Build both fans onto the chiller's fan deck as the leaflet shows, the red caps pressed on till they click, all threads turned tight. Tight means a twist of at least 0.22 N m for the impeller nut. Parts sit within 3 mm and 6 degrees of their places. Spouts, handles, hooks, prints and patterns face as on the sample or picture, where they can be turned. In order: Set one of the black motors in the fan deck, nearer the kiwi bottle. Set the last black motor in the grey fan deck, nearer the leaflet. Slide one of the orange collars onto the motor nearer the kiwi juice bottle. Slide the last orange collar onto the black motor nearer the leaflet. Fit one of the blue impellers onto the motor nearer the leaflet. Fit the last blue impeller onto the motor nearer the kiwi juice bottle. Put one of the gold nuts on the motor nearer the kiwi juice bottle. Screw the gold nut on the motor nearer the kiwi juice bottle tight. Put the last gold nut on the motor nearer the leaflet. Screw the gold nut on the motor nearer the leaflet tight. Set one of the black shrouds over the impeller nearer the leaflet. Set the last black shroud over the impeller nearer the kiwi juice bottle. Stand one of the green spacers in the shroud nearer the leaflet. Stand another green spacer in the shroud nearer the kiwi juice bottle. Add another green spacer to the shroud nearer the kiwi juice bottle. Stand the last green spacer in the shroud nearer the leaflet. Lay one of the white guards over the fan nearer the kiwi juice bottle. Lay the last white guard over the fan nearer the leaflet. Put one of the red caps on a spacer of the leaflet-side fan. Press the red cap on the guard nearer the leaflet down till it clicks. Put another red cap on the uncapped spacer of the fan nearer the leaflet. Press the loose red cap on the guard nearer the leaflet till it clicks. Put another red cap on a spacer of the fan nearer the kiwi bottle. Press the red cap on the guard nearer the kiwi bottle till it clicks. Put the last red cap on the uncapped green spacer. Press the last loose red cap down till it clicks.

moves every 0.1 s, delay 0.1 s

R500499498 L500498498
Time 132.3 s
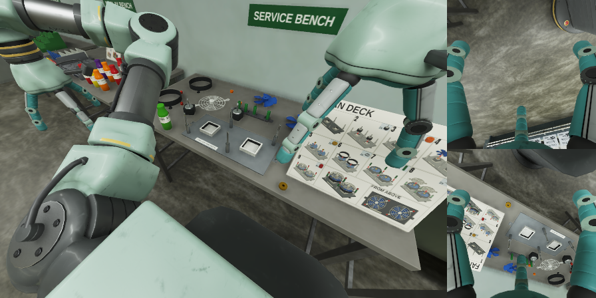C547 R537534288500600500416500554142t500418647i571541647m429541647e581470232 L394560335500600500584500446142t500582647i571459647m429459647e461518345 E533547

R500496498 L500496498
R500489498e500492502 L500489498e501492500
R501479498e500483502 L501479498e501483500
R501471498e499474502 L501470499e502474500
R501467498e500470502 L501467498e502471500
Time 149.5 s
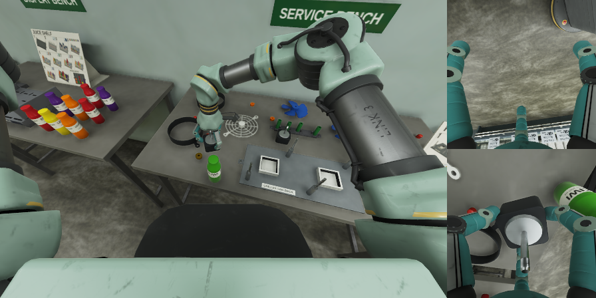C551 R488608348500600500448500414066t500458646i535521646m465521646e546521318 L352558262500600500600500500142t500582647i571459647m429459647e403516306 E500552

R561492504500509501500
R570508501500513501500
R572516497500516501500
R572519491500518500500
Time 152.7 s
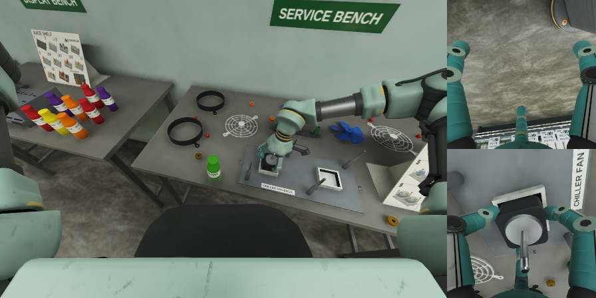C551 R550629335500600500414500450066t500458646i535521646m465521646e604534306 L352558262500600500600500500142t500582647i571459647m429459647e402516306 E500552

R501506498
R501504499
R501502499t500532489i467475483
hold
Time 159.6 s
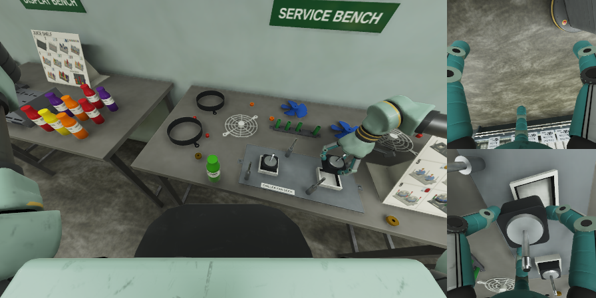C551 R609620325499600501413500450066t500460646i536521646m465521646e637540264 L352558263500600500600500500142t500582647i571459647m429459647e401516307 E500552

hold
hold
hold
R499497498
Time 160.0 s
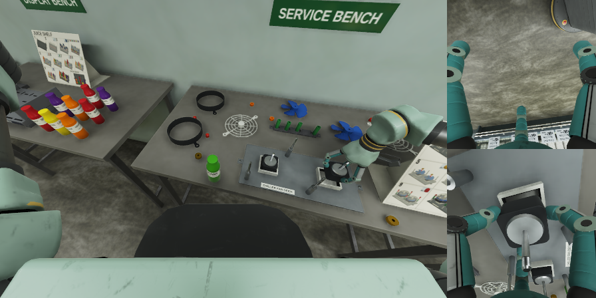C551 R610622320499600501413500450066t500460646i536521646m465521646e640542258 L352558263500600500600500500142t500582647i571459647m429459647e402516307 E500552

hold
hold
R499499498
R499501498
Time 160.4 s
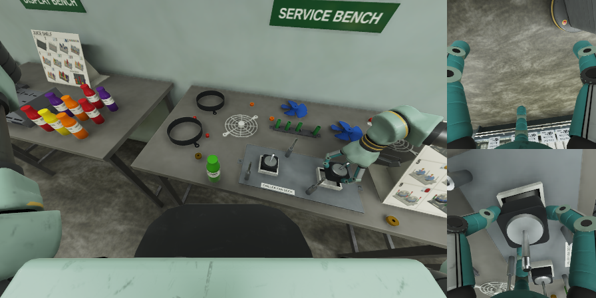C551 R610622320499600501413500450066t500460646i536521646m465521646e640542258 L352558263500600500600500500142t500582647i571459647m429459647e402516307 E500552

R498503499
R498504499
R498505499
R499505498
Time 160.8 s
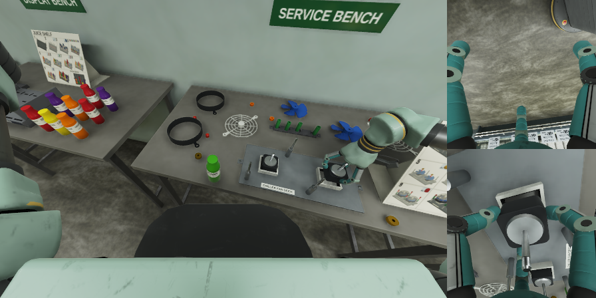C551 R610623320499600501413500450066t500460646i536521646m465521646e640543258 L352558263500600500600500500142t500582647i571459647m429459647e402516307 E500552

R499505498
R499504498i463474480m536474481
R499504498
R499505499
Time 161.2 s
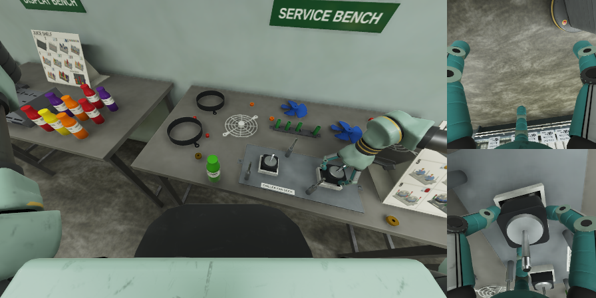C551 R610626319499600501413500450066t500459646i536521646m465521646e640543259 L352558263500600500600500500142t500582647i571459647m429459647e402516307 E500552

R499505499
R499505499
R499504499
R499505499
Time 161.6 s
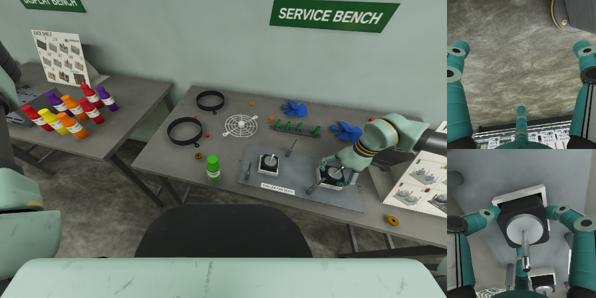C551 R610629319499600501413500450067t500459646i536521646m465521646e639544260 L352558263500600500600500500142t500582647i571459647m429459647e402516307 E500552

R499505499
R499503498
hold
hold
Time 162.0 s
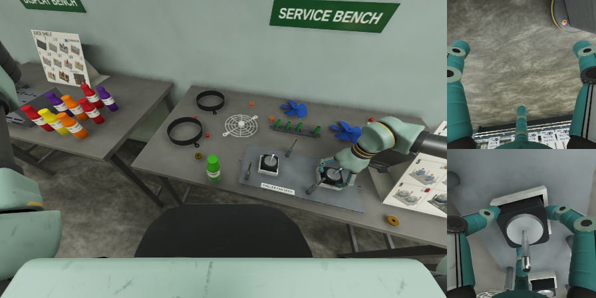C551 R610631319499600501413500450067t500459646i536521646m465521646e639545260 L352558263500600500600500500142t500582647i571459647m429459647e402516307 E500552

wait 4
R498497499
hold
hold
hold
Rt500532488i464476482m535477483
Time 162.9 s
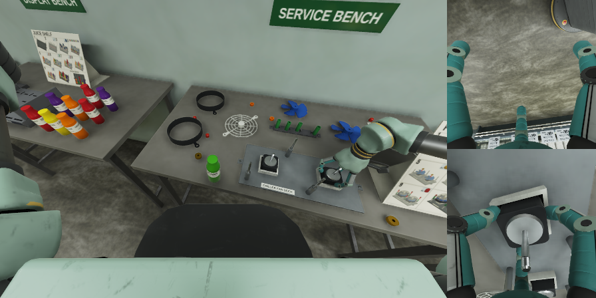C551 R609631319499600501413500450067t500459646i536521646m465521646e639545261 L352558263500600500600500500142t500582647i571459647m429459647e402516306 E500552

Rt500516496i482487495m518487495
Rt500499500i500500501m500500501
R499495498t500498500i501501500m499501500
R499493498t500498500i502501500m498501500
R499485498t500498499i503502499m497502499
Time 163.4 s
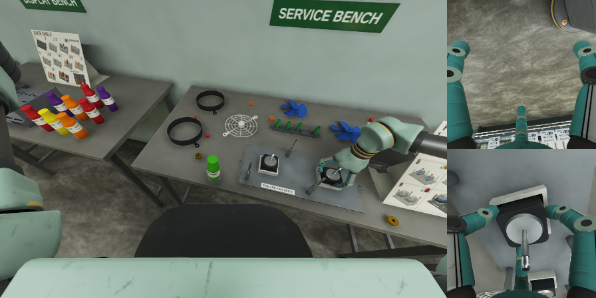C551 R609631319499600501413500450071t500456646i538522647m463522647e639545260 L352558263500600500600500500142t500582647i571459647m429459647e402516307 E500552

R500475499t500492500i508504500m493504500
R500460499t500488500i509504500m491505500
R501446499t500491500
R503437497t500496500
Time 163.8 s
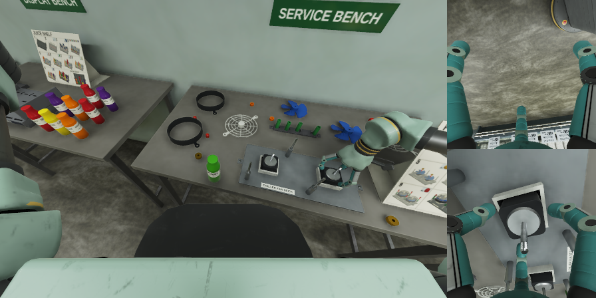C551 R609625319499600501413500450085t500449646i543525646m457525647e640544259 L352558263500600500600500500142t500582647i571459647m429459647e402516307 E500552

R508435493i501501500
R521445485t500501500
R533458478499501499500t500505500i496498500m504498500
R538476476t500513500i489494500m510494500
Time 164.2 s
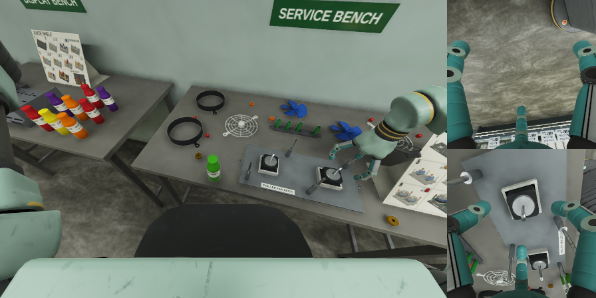C551 R612606318499600501414500450093t500445646i547527646m453527646e641540253 L352558263500600500600500500142t500582647i571459647m429459647e402516307 E500552

R534489478m510494500
R523497484t500512500i490494500m510494500
Rt500511500i490494500m510494500
R505499496t500511500i490494500m510494500
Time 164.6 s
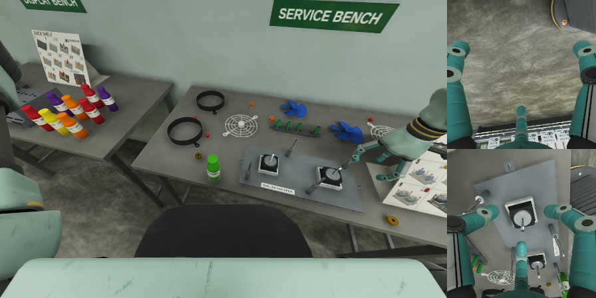C551 R623601312500600500413500451067t500459646i536521646m464521647e643544244 L352558263500600500600500500142t500582647i571459647m429459647e402516307 E500552

Rt500504500i497498500m504498500
Rt500508498i489494497m511494497
Rt500503500i498499500m502498500
Rt500508498i490494497m510494497
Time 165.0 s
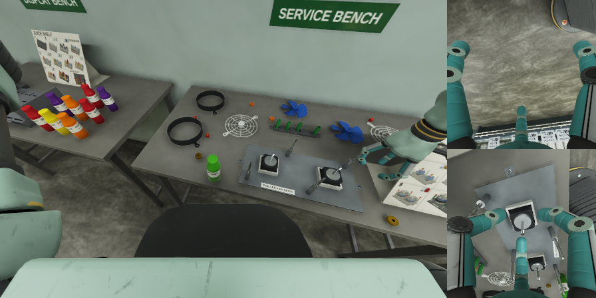C551 R624601311500600500413500451046t500469646i526515645m474515646e643544243 L352558263500600500600500500142t500582647i571459647m429459647e402516307 E500552

Rt500499501i501501501m499501501 B500499503
Rt500506498i491495497m509495497 B500497510
Rt500498502i503502502m497502502 B500495519
Rt500506499i493496498m507495498 B499493527
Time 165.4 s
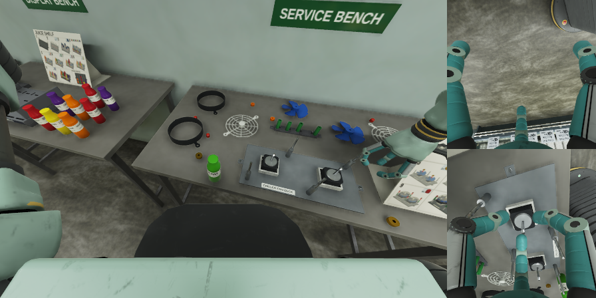C551 R624601311500600500413500451035t500473645i521512644m479512645e644544244 L352558263500600500600500500142t500582647i571459647m429459647e402516306 E500552

Rt500497501i505503502m495503502 B499491536
B499488544
Rt500496501 B500486551
R500499499 B500484557
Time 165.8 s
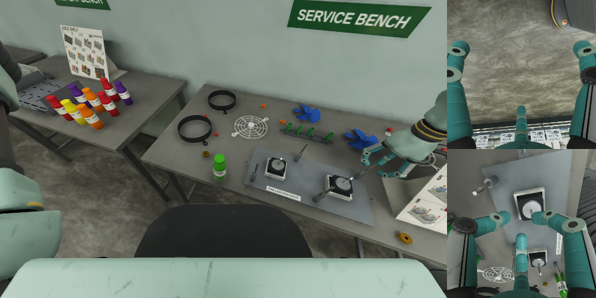C551 R624601311500600500413500451037t500473646i523513646m477513646e644544243 L352558263500600500600500500142t500582647i571459647m429459647e402516307 E500552

B500483564
B500481570
B500480575
B500479579
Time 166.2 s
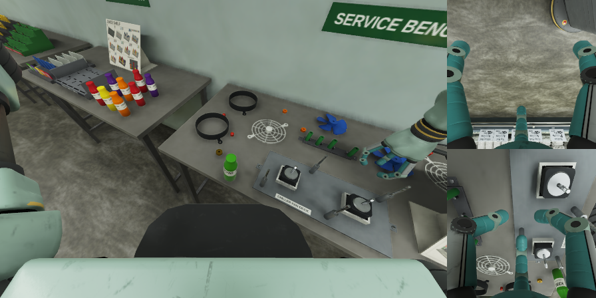C551 R623601311500600500413500451043t500471646i525515646m475515646e644544247 L352558263500600500600500500142t500582647i571459647m429459647e401516304 E500552

B499478582
B500477585
B500477586
B500477587
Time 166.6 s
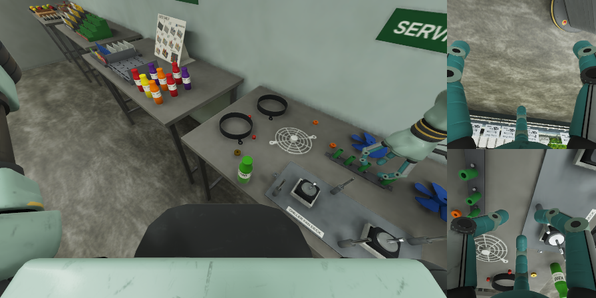C551 R623601311500600500413500451043t500471646i525515646m475515646e644544248 L352558263500600500600500500142t500582647i571459647m429459647e401516304 E500552

B500477586
B500477585
B500478583
B500479581
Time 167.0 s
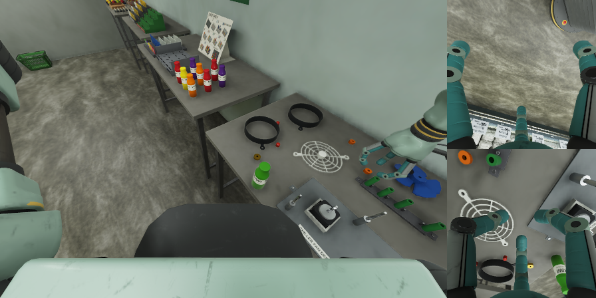C551 R623601311500600500413500451043t500471646i525515646m475515646e644544248 L352558263500600500600500500142t500582647i571459647m429459647e400516304 E500552

B500480577
B500481572
B499482566
B499483561
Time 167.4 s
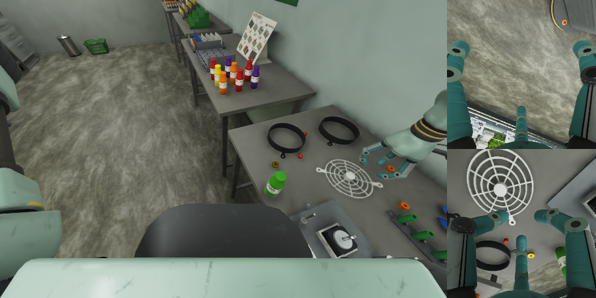C551 R623601311500600500413500451043t500471646i525515646m475515646e644544247 L352558263500600500600500500142t500582647i571459647m429459647e401516305 E500552

B499485554
B500487547
B500490539
B500492531
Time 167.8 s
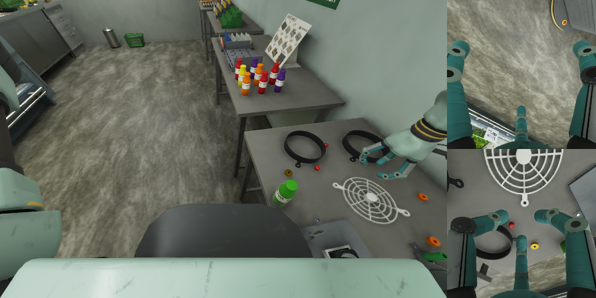C551 R623601311500600500413500451043t500471646i525515646m475515646e643544245 L352558263500600500600500500142t500582647i571459647m429459647e401516306 E500552

B500494522
B500496513
B500499506
hold
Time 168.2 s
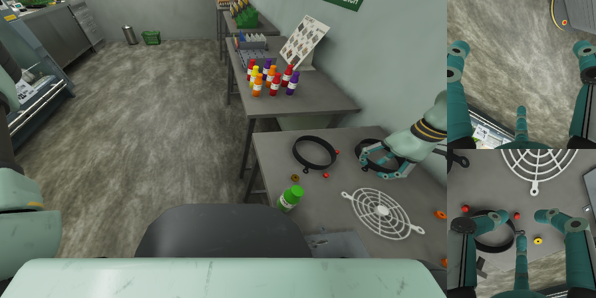C551 R623601311500600500413500451043t500471646i525515646m475515646e643544243 L352558263500600500600500500142t500582647i571459647m429459647e402516307 E500552

hold
hold
hold
hold
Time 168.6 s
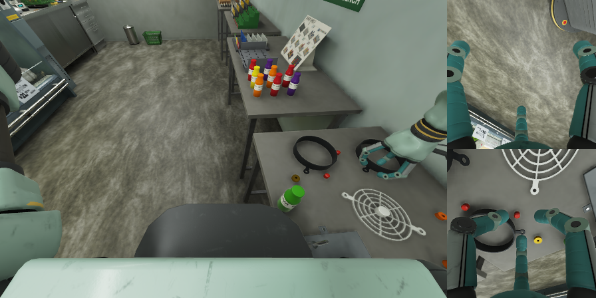C551 R623601311500600500413500451043t500471646i525515646m475515646e644544243 L352558263500600500600500500142t500582647i571459647m429459647e402516307 E500552

R509499495
R520499491
R538505484
R553513478
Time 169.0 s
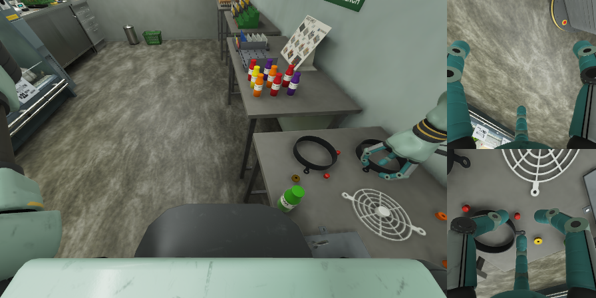C551 R627601310500600500413500451043t500471646i525515646m475515646e644546240 L352558263500600500600500500142t500582647i571459647m429459647e402516307 E500552

R563520474
R568524472
R569526471
R569526472
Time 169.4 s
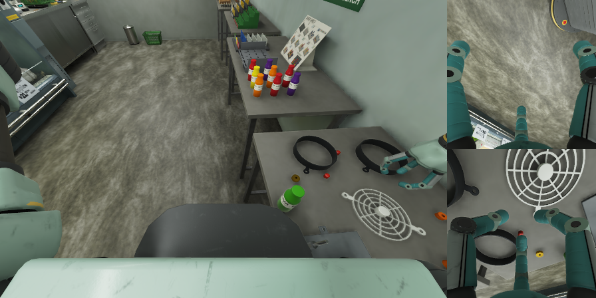C551 R643606304499600500413500451043t500471646i525515646m475515646e644550233 L352558263500600500600500500142t500582647i571459647m429459647e402516307 E500552

R568526472e499509489
R568526472e499507493
R568526472e499505499
R568527471e501498508
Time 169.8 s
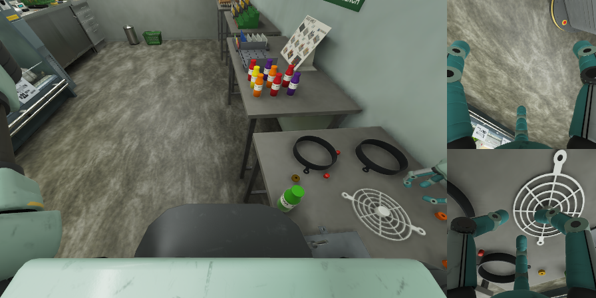C551 R664614296499600500413499451043t500471646i525515646m475515646e644553228 L352558263500600500600500500142t500582647i571459647m429459647e402516307 E500552

R567527471e502491517
R566526472
R558522476500500499500
R548517481
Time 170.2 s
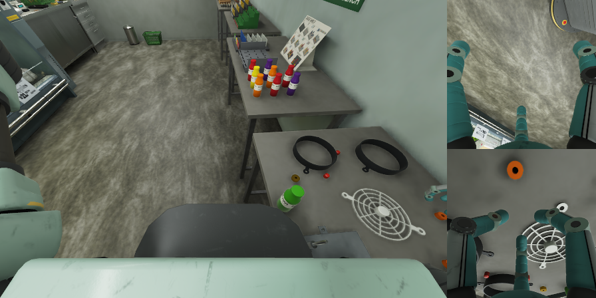C551 R685624287499600500413499450043t500471646i525515646m475515646e644552232 L352558263500600500600500500142t500582647i571459647m429459647e402517307 E500552

R531509488
R517503493
hold
hold
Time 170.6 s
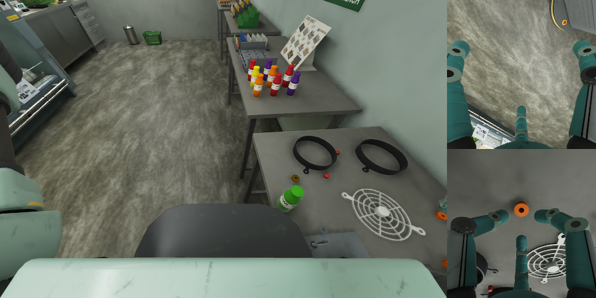C551 R697629283499600500413499450043t500471646i525515646m475515646e643550242 L352558263500600500600500500142t500582647i571459647m429459647e401517307 E500552

hold
hold
R498505499
R498513499
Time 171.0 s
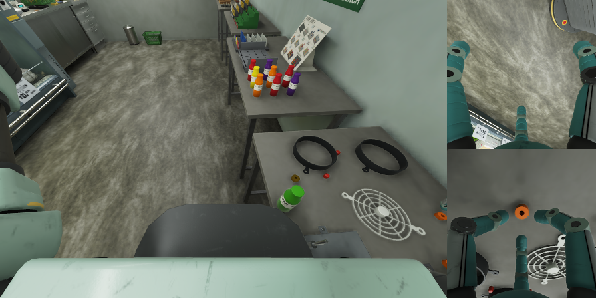C551 R698629283500600500413500450043t500471646i525515646m475515646e643550242 L352558263500600500600500500142t500582647i571459647m429459647e402517307 E500552

R498522499
R498527498t500504500i497498500m503498500
R498525499t500511500i490494500m510494500
R498519498t500511500e497511510
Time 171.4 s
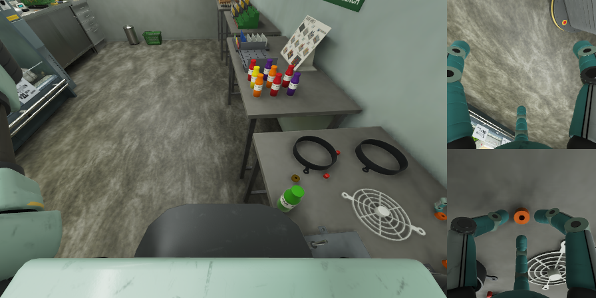C551 R697636282500600500413499450040t500473646i524514646m476514646e643552246 L352558263500600500600500500142t500582647i571459647m429459647e402517307 E500552

R499511499t500501500i499499500m502499500
Rt500505498i494496497m506496497
Rt500502499i497498499m503498499
Rt500507498i492495497m508495497
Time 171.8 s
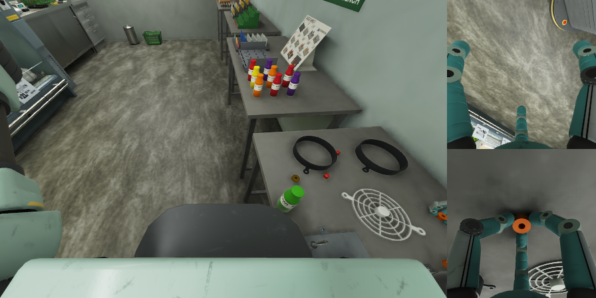C551 R697640282500600500413500451025t500479646i518510646m482510646e642553248 L352558263500600500600500500142t500582647i571459647m429459647e402517307 E500552

Rt500510497i488493495m512493495
Rt500511496i487493494m513493494
hold
hold
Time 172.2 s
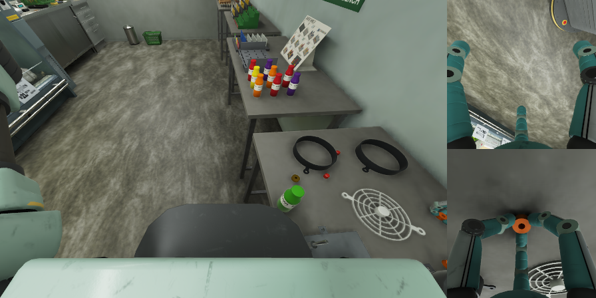C551 R698640282500600500413500451020t500482646i516509646m485509646e642554248 L352558263500600500600500500142t500582647i571459647m429459647e402517307 E500552

R491490501
R483480503
R468472509
R454468513
R442469518
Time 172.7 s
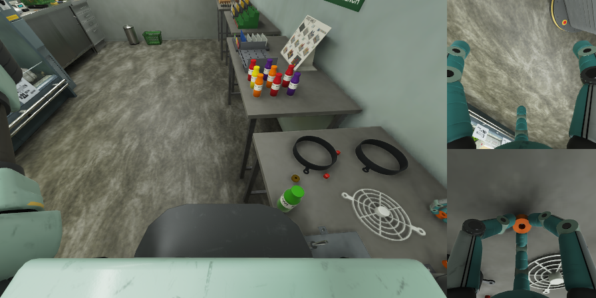C551 R693636283499600500413499451020t500482646i516509646m485509646e643551241 L352558263500600500600500500142t500582647i571459647m429459647e401517307 E500552

R435470521
R430474523500501499500
R428477524
R426479523
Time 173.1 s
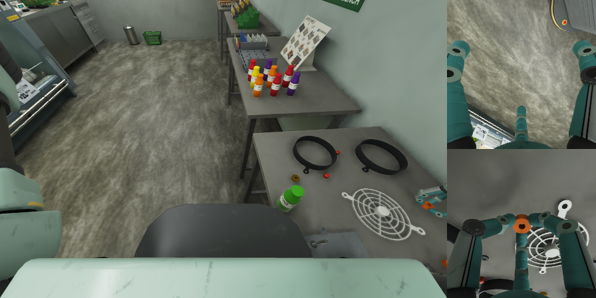C551 R675628290500600500413500451020t500482646i516509646m485509646e644551229 L352558263500600500600500500142t500582647i571459647m429459647e402517307 E500552

R426481523
R425482522i487492493
R425483523
R425484523
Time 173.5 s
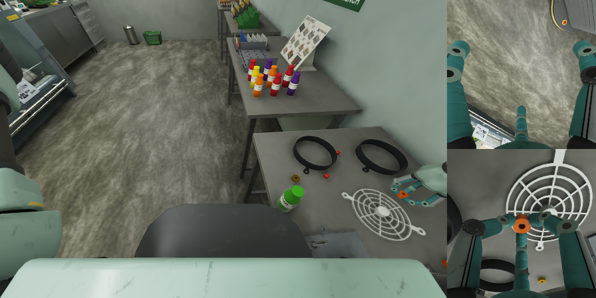C551 R650621298501600500413500451020t500482646i516509646m485509646e644550230 L352558263500600500600500500142t500582647i571459647m429459647e402517307 E500552

R425484523500501501500
R425485523
R425486523
R425486522
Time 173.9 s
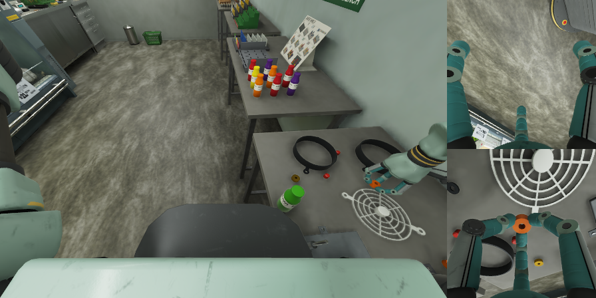C551 R627617306500600500412500452020t500482646i516509646m485509646e644548240 L352558263500600500600500500142t500582647i571459647m429459647e402517307 E500552

R425487522
R425487522e487491558
R425487523e482489564
R425487523e479489565
